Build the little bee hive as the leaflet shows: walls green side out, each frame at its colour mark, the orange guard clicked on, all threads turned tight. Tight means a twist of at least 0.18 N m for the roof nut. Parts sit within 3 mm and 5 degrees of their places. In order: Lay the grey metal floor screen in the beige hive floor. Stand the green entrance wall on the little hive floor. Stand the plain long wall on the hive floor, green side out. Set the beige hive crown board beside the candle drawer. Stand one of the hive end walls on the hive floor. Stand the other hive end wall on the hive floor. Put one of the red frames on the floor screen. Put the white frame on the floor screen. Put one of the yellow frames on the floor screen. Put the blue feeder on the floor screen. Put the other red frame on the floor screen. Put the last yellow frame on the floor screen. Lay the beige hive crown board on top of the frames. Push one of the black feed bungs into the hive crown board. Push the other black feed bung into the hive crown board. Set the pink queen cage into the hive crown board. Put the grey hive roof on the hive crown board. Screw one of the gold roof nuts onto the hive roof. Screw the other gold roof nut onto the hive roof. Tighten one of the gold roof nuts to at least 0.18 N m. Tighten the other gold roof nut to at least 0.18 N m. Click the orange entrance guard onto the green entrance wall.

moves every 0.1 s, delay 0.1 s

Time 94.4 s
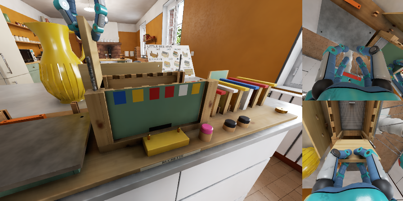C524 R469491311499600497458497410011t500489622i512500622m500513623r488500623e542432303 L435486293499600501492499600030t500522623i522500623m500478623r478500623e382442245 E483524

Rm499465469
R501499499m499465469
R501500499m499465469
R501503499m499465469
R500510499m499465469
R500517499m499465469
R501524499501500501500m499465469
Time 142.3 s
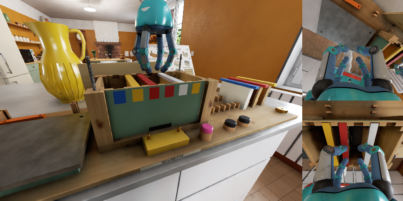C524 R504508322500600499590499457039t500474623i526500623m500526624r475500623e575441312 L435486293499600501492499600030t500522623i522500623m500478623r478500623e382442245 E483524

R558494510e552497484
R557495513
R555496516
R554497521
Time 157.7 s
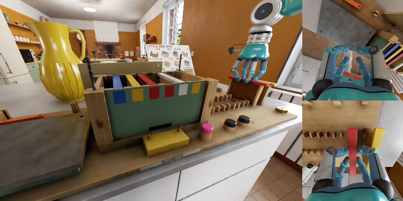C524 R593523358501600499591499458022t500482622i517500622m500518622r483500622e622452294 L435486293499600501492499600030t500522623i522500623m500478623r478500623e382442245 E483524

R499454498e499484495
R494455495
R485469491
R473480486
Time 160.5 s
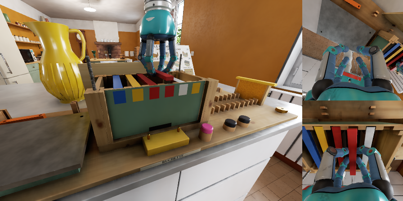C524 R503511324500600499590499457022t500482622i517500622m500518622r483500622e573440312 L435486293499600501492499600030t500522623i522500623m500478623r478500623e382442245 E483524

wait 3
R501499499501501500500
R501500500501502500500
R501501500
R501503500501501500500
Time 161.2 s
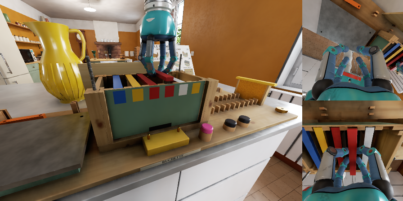C524 R503512324500600500590500456022t500482622i517500622m500518622r483500622e573440312 L435486293499600501492499600030t500522623i522500623m500478623r478500623e382442245 E483524

R500505499
R500505499
R500505499e498500500
R501503499
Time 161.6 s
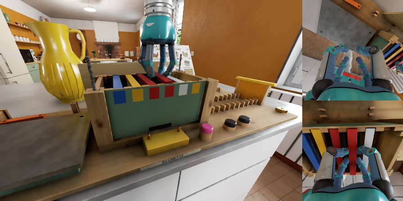C523 R503514324500600501589500455022t500482622i517500622m500518622r483500622e573441312 L435486293499600501492499600030t500522623i522500623m500478623r478500623e382442245 E483524

hold
hold
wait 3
Rt500511495i483500492m500484492r517500492
Rt500501500i499500500m500499500r501500500
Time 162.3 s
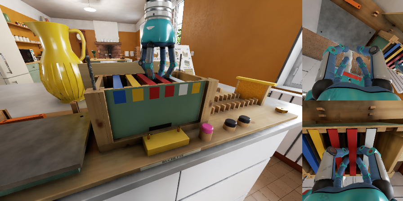C524 R504515324500600501589500455022t500482622i517500622m500518622r483500622e573441312 L435486293499600501492499600030t500522623i522500623m500478623r478500623e382442245 E483524

Rt500499500i501500500m500501500r499500500
Rt500498499i502500499m500502499r498500499
Rt500498499i502500499m500502499r498500499
R500499499
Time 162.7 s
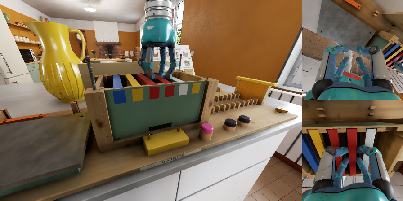C524 R504515324500600501589500455028t500479622i520500622m500520622r480500622e573441312 L435486293499600501492499600030t500522623i522500623m500478623r478500623e382442245 E483524

Rt500499500
Ri501500500m500501500
R501494499
R501485499m500501501r499500500
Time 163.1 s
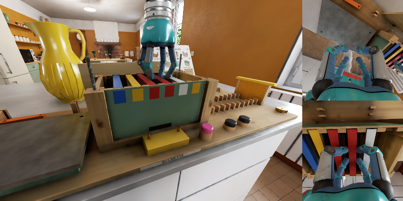C524 R503515324501600501589500455030t500478622i521500622m500521622r479500622e572441312 L435486293499600501492499600030t500522623i522500623m500478623r478500623e382442245 E483524

R506481499
R517484500i502500500m500501500r498500500
R532489502t500499501i503500501m500502501r498500501
R549491504t500498501r498500501
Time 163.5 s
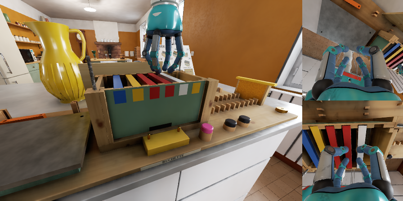C523 R509508325500600501589500455032t500478622i522500622m500522622r477500622e576438311 L435486293499600501492499600030t500522623i522500623m500478623r478500623e382442245 E483524

R557492505t500498501i502500501m500502501r498500501
R557492506500499500500e549499482
R553494510i501500500m500501500e543500481
R550496516t500499500
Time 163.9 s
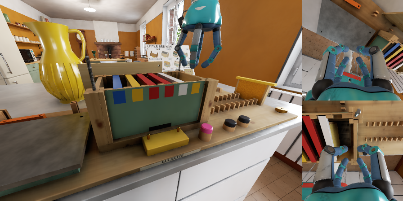C523 R532506328500600501590501456035t500476623i524500623m500524623r476500623e597438305 L435486293499600501492499600030t500522623i522500623m500478623r478500623e382442245 E483524

R552499521499500499500i501500500m500501500
R554499524
R556498526
R557498526500499500500
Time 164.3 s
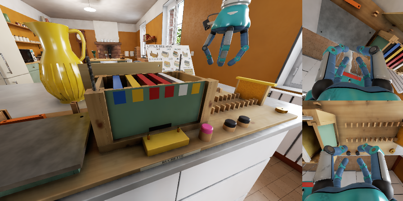C524 R555505338500600500590500456037t500475623i525500623m500525623r475500623e612441297 L435486293499600501492499600030t500522623i522500623m500478623r478500623e382442245 E483524

R556499526e518505486
R556499526e513504489
R556498526500499500500e510505492
R557499526
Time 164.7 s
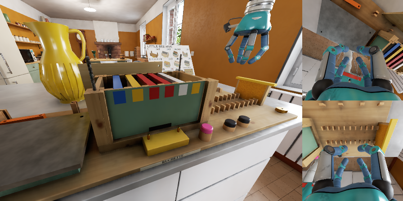C523 R579505350500600500590500457037t500475623i525500623m500525623r475500623e621443291 L435486293499600501492499600030t500522623i522500623m500478623r478500623e382442245 E483524

R553507524
R547521522
R534526516
R520522509
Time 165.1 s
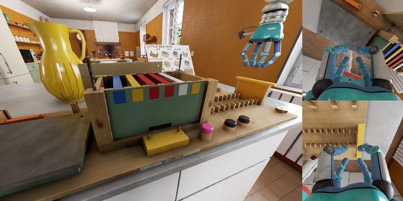C523 R601511360500600499590500457037t500475623i525500623m500525623r475500623e623447291 L435486293499600501492499600030t500522623i522500623m500478623r478500623e382442245 E483524

R509512504
R503504500
hold
R500499499
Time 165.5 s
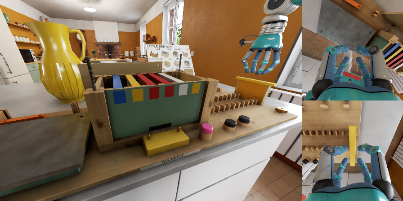C523 R605516362500600499590500457037t500475623i525500623m500525623r475500623e623450293 L435486293499600501492499600030t500522623i522500623m500478623r478500623e382442245 E483524

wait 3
R500502499t500497500i503500500m500503500r497500500
R500506499
R500512500t500498500m500502500
R500516500500499499500
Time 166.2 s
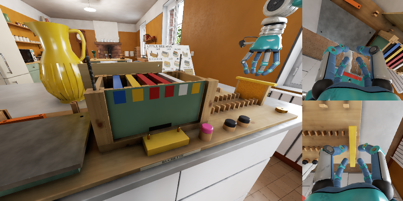C523 R605518362500600499590499457041t500473623i527500623m500527623r474500623e623451293 L435486293499600501492499600030t500522623i522500623m500478623r478500623e382442245 E483524

R500514500
R499509500
R500503499
hold
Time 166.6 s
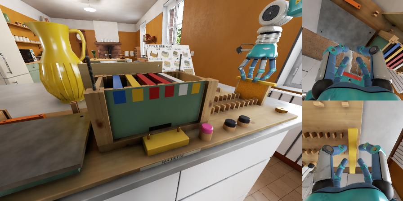C524 R605524362501600499591499458042t500472623i528500623m500528623r473500623e622453294 L436486293499600501492499600030t500522623i522500623m500478623r478500623e382442245 E483524

hold
hold
Rt500504500i495500500m500495500r505500500
hold
Rt500504500m500495500r505500500
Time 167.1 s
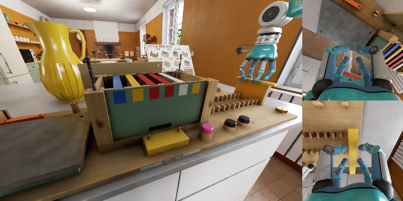C524 R605525362501600499591499458039t500474623i526500623m500526623r474500623e622453294 L435486293499600501492499600030t500522623i522500623m500478623r478500623e382442245 E483524

Rt500504500i495500500m500494500r505500500
Rt500504500i495500500m500495500r505500500
Rt500504500i495500500m500494500r505500500
Rt500504500i495500500m500499500r501500500
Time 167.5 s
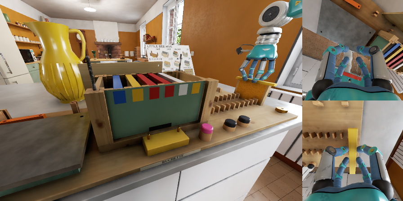C523 R605525362501600499591499458028t500479623i521500623m500520624r479500624e622453294 L435486293499600501492499600030t500522623i522500623m500478623r478500623e382442245 E483524

Rt500504498i493500497m500492496r508500496
Rt500513493i480500489m500479488r521500488
Rt500521487i470500479m500468478r532500479
R500491499t500522487i469500479m500468478r533500478
R499477499r531500479
R498469498
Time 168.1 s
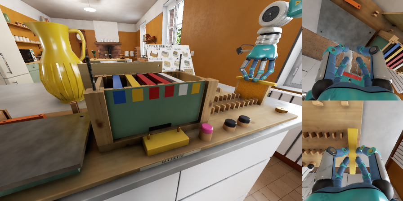C524 R605524362501600499591499458022t500482622i517500622m500517622r482500622e622453294 L435486293499600501492499600030t500522623i522500623m500478623r478500623e382442245 E483524

R496470497
R488475493e500488495
R477478488
R466478483
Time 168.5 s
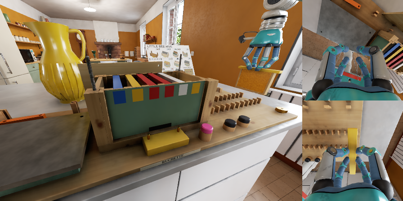C524 R602512361501600499591499458022t500482622i517500622m500517622r482500622e622449292 L435486293499600501492499600030t500522623i522500623m500478623r478500623e382442245 E483524

R460476479
R456474478
R455473478
R454473477
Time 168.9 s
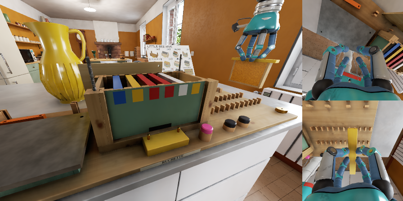C524 R585503353501600500591499458022t500482622i517500622m500517622r482500622e622444290 L435486293499600501492499600030t500522623i522500623m500478623r478500623e382442245 E483524

R454472477e488486504
R455473477e485484505
R455473477e483485507
R455473477e480485508
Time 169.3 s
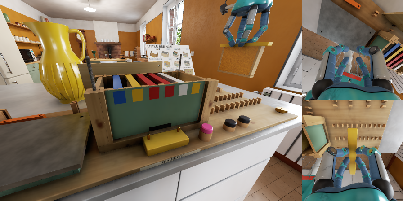C524 R566491343501600500591499458022t500482622i517500622m500517622r482500622e617438292 L435486293499600501492499600030t500522623i522500623m500478623r478500623e382442245 E483524

R455473478
R452473479
R446473480
R441477485
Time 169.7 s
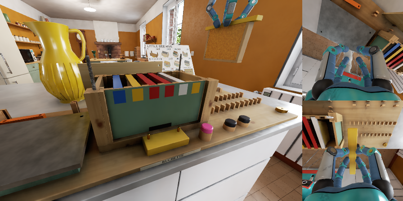C524 R545480334501600500591499458022t500482622i517500622m500517622r482500622e607431296 L436486293499600501492499600030t500522623i522500623m500478623r478500623e382442245 E483524

R439483492e450485514
R452494497500501501500
R476506498
R495519498
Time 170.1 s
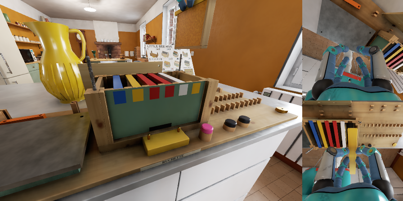C524 R521474330501600500590499457022t500482622i517500622m500517622r482500622e588426301 L435486293499600501492499600030t500522623i522500623m500478623r478500623e382442245 E483524

R502530499
R501537500
R500539500
R501540500
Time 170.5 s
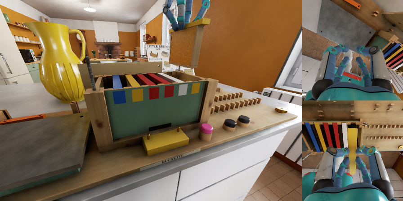C523 R520487329501600500590499457022t500482622i517500622m500517622r482500622e588430304 L436486293499600501492499600030t500522623i522500623m500478623r478500623e382442245 E483524

R501539499e499513507
R501536499e498511506
R500530499
R500522499
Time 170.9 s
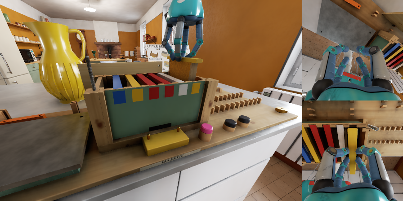C524 R520504330501600500590499457022t500482622i517500622m500517622r482500622e588436307 L435486293499600501492499600030t500522623i522500623m500478623r478500623e382442245 E483524

R500512499
Rt500521487m499470479
R500499499m499470479
Rm499470479
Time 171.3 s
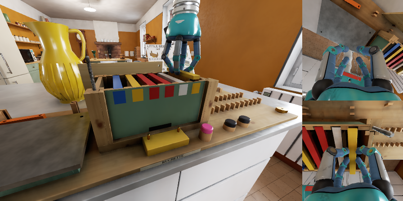C524 R520511329501600500590499457022t500482622i517500622m500517622r482500622e587439309 L435486293499600501492499600030t500522623i522500623m500478623r478500623e382442245 E483524

Rm499470479
Rm499470479
Rm499470479
Rm499470479
Rm499470479
Rm499470479
Rm499470479
R501500500499500500500m499470479
R501501500498500499500m499470479
R501503500498500499500m499470479
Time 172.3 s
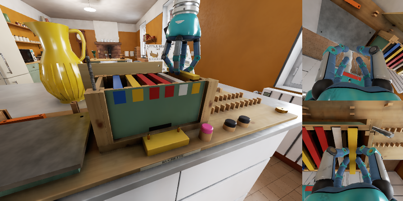C524 R520511330500600499590499457022t500482621i517500622m500517622r482500622e587440309 L435486293499600501492499600030t500522623i522500623m500478623r478500623e382442245 E483524

R500504499m498470479
R500505499m498470479
R501505499i471500481m498470480
R501503499m498470480
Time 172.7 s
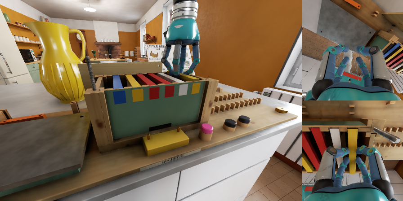C524 R520514330501600497590498457022t500482621i517500622m500517622r482500622e586441310 L435486293499600501492499600030t500522623i522500623m500478623r478500623e382442245 E483524

Rm498470480
R500499499m498470480
Rm498470480
Rm498470480
Rm498470480
Rm498470480
Rm498470480
Rm498470480
Rm498470480
Rt500511495i484500492m499483492r517500492 Lt500501500i501500500m500499500r499500500
Rt500500501i499500500m500499500r501500500
Rt500499500i501500500m500501500r499500500
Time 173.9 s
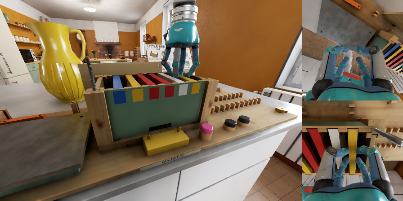C523 R520515330501600497590498457022t500482622i517500622m500517622r482500622e586442310 L435486293499600501492499600030t500522623i522500623m500478623r478500623e382442245 E483524

Rt500498500i502500500m500502500r498500500
Rt500498499i502500499m500502499r498500499
hold
Rt500499499
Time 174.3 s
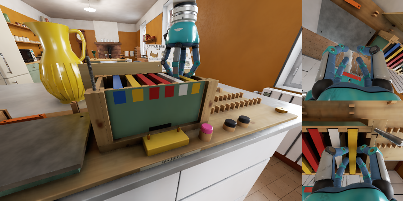C524 R520515330501600497590498457029t500479622i521500622m500521622r479500622e586441310 L435486293499600501492499600032t500523623i522500623m500478623r478500623e382442245 E483524

Ri501500500r499500500
R500493499t500499500 L500499500501499499500
R500482499 L500500502501498498500
R503476499500501500500 L500502507502494493500
R509480500500503500500t500500501i502500501m500502501r498500501 L500505515504489485500
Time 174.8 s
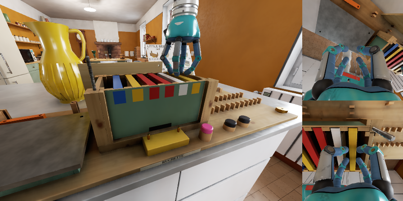C524 R520510330501600497590498457030t500478622i522500622m500521622r478500622e587440310 L436487294502600502489498599032t500523623i522500623m500478623r478500623e381443245 E483524

R520482503500507500500t500499501m500503501 L499509523505484477500
R533480505501511500500t500498501i503500501m500503501r498500501 L499512529505480471500
R544478507501514500500 L499513532503479468500
R551475509501516500500m500502500r498500500e537492478 L499513533501479466500
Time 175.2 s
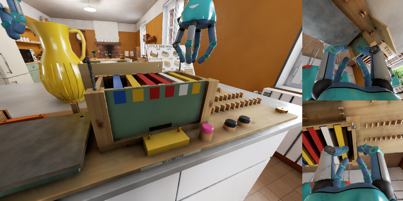C524 R531502332501600498584498446034t500476623i524500623m500524623r476500623e594437306 L436491305536592514464500593032t500523623i522500623m500478623r478500623e375451241 E483524

R553474510501517500500e535493476 L500513533499480466500
R554474510501518500500m500501500r499500500 L499514533497482465500
R550476508501517500500 L500515533495484464500
R544479507501514499500t500499500 L500515533494487463500
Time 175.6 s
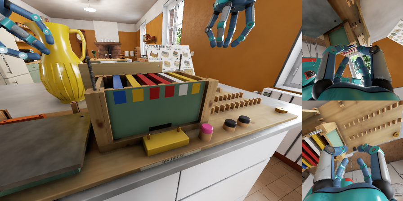C523 R553492337500600499567499426036t500476623i525500623m500525623r475500623e611435296 L436497320571565527445527579032t500523623i522500623m500478623r478500623e371468239 E483524

R532484505500510499500 L500521530493490467500
R518490503500506500500 L499531525494493473500
R508495501500503500500 L500538517496495481500
R503497500 L501540508498497490500
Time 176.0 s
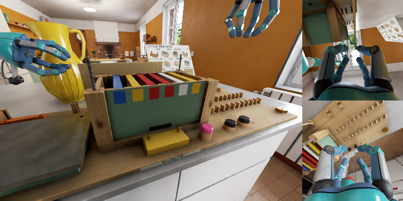C524 R565486339500600500557500418037t500475623i525500623m500525623r475500623e618436290 L436508333589530534455558568032t500523623i522500623m500478623r478500623e376489243 E483524

L501533503499499496500
L500521500
L500510499
L501502499
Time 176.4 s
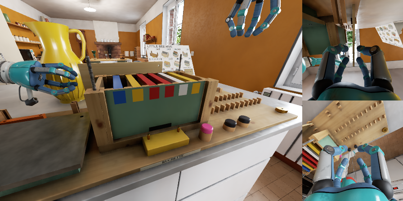C524 R565486339501600500557499418037t500475623i525500623m500525623r475500623e618436289 L436521334590525535457562566032t500523623i522500623m500478623r478500623e381500244 E483524

hold
hold
L500499499
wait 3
L503500502
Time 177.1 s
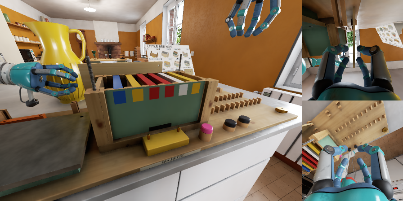C524 R565486339501600500557499418037t500475623i525500623m500525623r475500623e618436289 L436521334590526535457561566032t500523623i522500623m500478623r478500623e381500244 E483524

L507502504499500501500
L513504506
L516505507
L515504506
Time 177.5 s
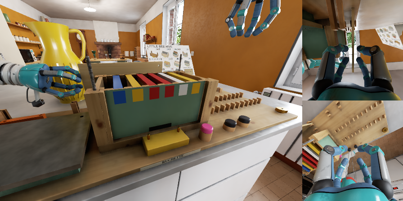C524 R565486339501600500557499418037t500475623i525500623m500525623r475500623e618436289 L440523337590527534457562566032t500523623i522500623m500478623r478500623e383500246 E483524

L511502504
L506501501
hold
hold
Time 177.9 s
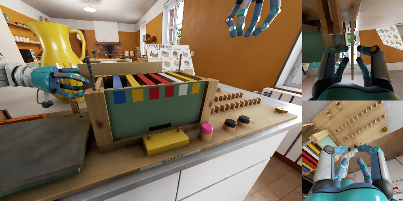C524 R565486339501600500557499418037t500475623i525500623m500525623r475500623e618436289 L444525338590527534456562566032t500523623i522500623m500478623r478500623e386501249 E483524

hold
Lt500495500i495500500m500505500r504500500
hold
Lt500495500i495500500m500505500r504500500
Lt500495500i495500500m500505500r504500500
Lt500495500i495500500m500505500r504500500
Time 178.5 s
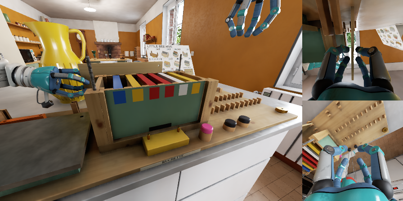C524 R565486339501600500557499418037t500475623i525500623m500525623r475500623e618436289 L444525338590527534456562566023t500518623i518500623m500482623r481500623e386502248 E483524

Lt500495500i495500500m500505500r504500500
L501498499t500495500i494500500m500506500r504500500
Lt500495500i494500500m500506500r504500500
Lt500499500i494500500m500506500r505500501
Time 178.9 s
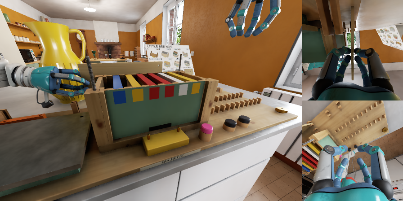C524 R565486339501600500557499418037t500475623i525500623m500525623r475500623e618436289 L444525338590527534456562566013t500513623i513500624m500487624r485500623e386502248 E483524

Li499500499m500501499r505500500
Lt500497498i496500498m500503498r501500499
Lt500482490i477500485m500523485r521500486
Lt500471478i462500466m500538466r535500468
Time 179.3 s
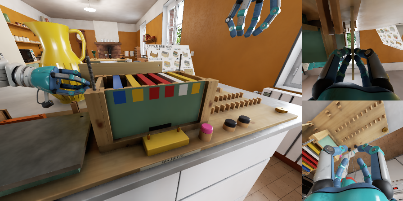C524 R565486339501600500557499418037t500475623i525500623m500525623r475500623e618436289 L444525338590527534456562566010t500512624i512500624m500489624r488500624e386502248 E483524

Lt500465468i457500449m500543450r541500453
L500493499
L500484499t500467470
L500475500i458500450
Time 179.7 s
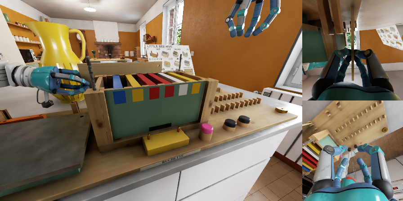C524 R565486339501600500557499418037t500475623i525500623m500525623r475500623e618436289 L444524338590527534457562566004t500509622i509500623m500491623r490500622e386501248 E483524

L500468500500499500500i458500451
L501466499
L500466498
L501465499
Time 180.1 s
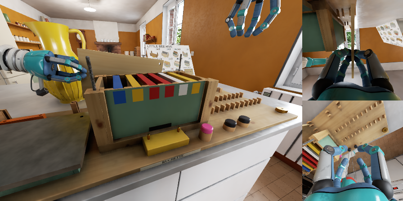C524 R565486339501600500557499418037t500475623i525500623m500525623r475500623e618436289 L444512338590528534456562565004t500509622i509500623m500491623r490500622e383495249 E483524

L501458499
L502453498
L501450498
L502453497498500498500
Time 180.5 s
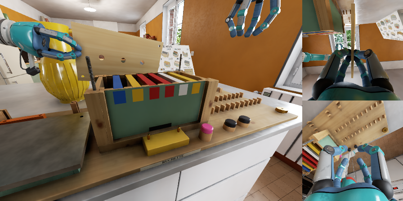C524 R565486339501600500557499418037t500475623i525500623m500525623r475500623e618436289 L445495338590527535456562565004t500508622i509500623m500491623r490500622e380486249 E483524

L503458496494500496500
L505468491486500491500
L507480486477499486500
L510491481469499483500
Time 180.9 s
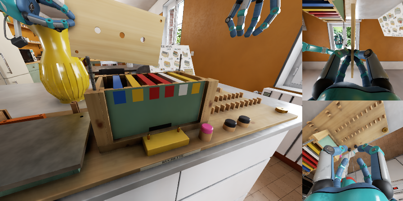C524 R565486339501600500557499418037t500475623i525500623m500525623r475500623e618436289 L446478337591525533460571558004t500508622i509500623m500491623r490500622e379477250 E483524

L512496479463499481500
L512499478460500480500t500469472r540500454
L512499477459502481500
L512500477459503482500
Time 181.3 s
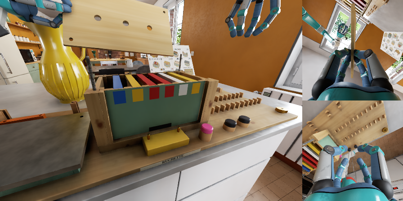C524 R565486339501600500557499418037t500475623i525500623m500525623r475500623e618436289 L451476328596514524483598511004t500508622i509500623m500491623r490500622e377477247 E483524

L512500478459504483500
L512509480462505484500
L510521482467505487500
L507523486476504490500
